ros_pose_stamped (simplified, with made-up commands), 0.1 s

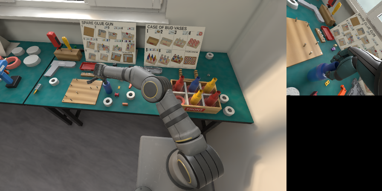R 516 448 126, 0 0 -100, 92 39 0, 28, tips 12 19 105, 18 59 106, 4 60 106. Base. Head 4 57. Camera 9 165 770, 54 4 -84, 7 -100 0
pose: {position: {x: 0.5165, y: 0.4484, z: 0.1262}, orientation: {x: 0.553, y: 0.833, z: -0.001, w: 0.001}}
gripper: {position: 0.0279}
thumb: {thumb_x: 0.0124, thumb_y: 0.0190, thumb_z: 0.1046}
index: {index_x: 0.0180, index_y: 0.0592, index_z: 0.1056}
middle: {middle_x: 0.0038, middle_y: 0.0598, middle_z: 0.1057}
base: {forward: 0.0000, left: 0.0000, turn_left: 0.000}
head: {pan: 0.074, tilt: 1.001}

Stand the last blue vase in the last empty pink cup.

pose: {position: {x: 0.5166, y: 0.4484, z: 0.1263}, orientation: {x: 0.553, y: 0.833, z: -0.001, w: 0.001}}
gripper: {position: 0.0189}
thumb: {thumb_x: 0.0124, thumb_y: 0.0230, thumb_z: 0.1046}
index: {index_x: 0.0180, index_y: 0.0532, index_z: 0.1056}
middle: {middle_x: 0.0038, middle_y: 0.0538, middle_z: 0.1057}
base: {forward: -0.0002, left: 0.0001, turn_left: 0.000}
